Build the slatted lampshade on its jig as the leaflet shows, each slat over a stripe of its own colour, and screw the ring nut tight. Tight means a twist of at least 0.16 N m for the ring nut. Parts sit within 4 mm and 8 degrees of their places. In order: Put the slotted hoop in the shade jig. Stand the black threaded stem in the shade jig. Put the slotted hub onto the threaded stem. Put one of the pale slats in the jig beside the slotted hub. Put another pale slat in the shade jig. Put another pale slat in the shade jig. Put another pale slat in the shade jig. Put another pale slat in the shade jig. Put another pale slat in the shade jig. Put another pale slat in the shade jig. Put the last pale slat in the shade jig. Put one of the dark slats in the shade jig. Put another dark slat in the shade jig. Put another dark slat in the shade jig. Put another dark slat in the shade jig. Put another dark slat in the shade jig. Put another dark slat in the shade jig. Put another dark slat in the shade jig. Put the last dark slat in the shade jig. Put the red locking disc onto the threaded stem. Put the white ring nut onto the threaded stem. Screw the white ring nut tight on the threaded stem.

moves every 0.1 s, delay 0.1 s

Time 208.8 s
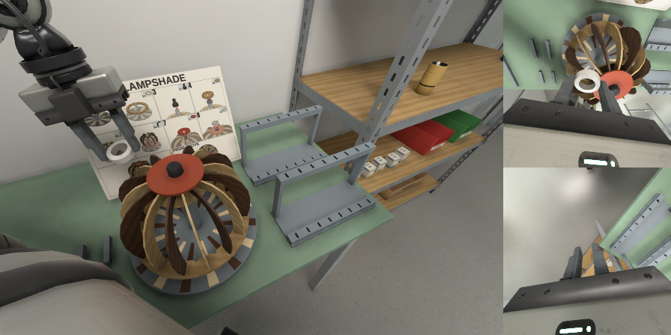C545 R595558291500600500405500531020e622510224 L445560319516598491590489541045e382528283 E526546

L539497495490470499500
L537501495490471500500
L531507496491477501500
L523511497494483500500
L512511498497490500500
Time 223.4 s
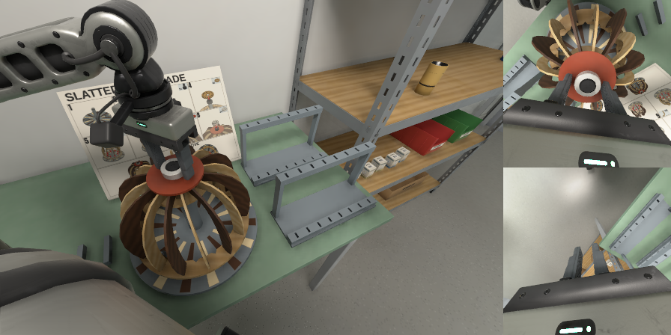C545 R595558291500600500405500531020e622510224 L464570317500600500403500523055e394530305 E526546

L500500500500448500500
L500500500499447500500
L500500500499447500500
L500500500500447500500
L500500500500447500500e498497499
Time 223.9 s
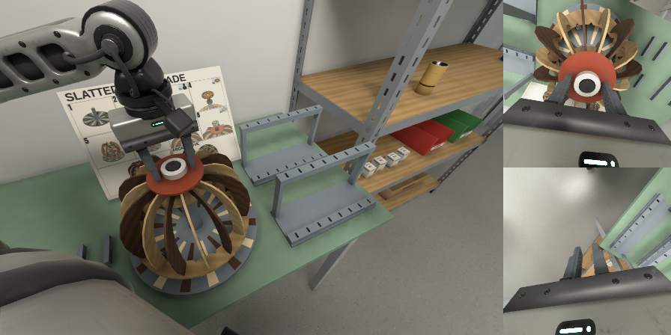C545 R595558291500600500405500531020e622510224 L464570317500600499426500433055e394530305 E526546

L500500500500447500500
L500500500500448500500
L500500500500448500500
L500500500500447500500
L500500500500447500500
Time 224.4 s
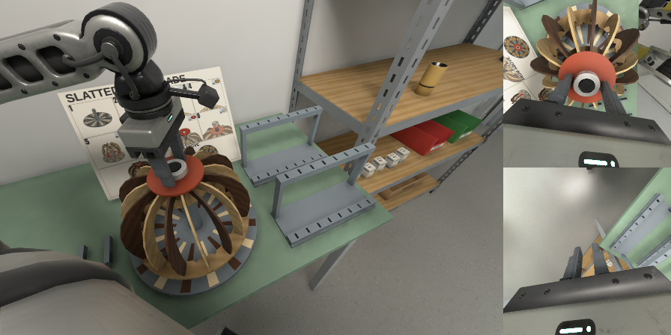C545 R595559291500600500405500531020e622510224 L464570317501600500514500401055e394530304 E526546

L500500500500447500500
L500500500500447500500
Re499500500 L500500500499448500500e500497500
L500500500499448500500
L500499501500447500500
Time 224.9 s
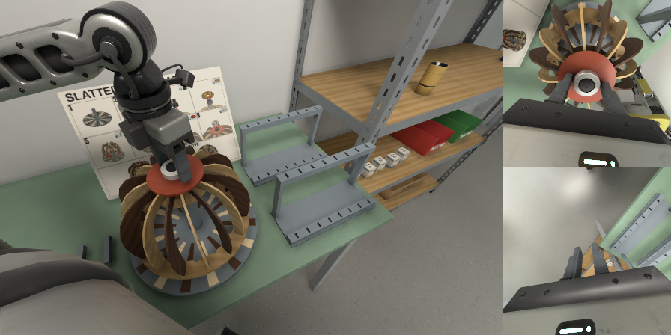C545 R595558291500600500405500531020e622509224 L464569317501600500589499455055e394528304 E526546

L500500500500447501500
L500500500500447501500
L501500500500447500500
L500500500500447500500
L500500500500448500500
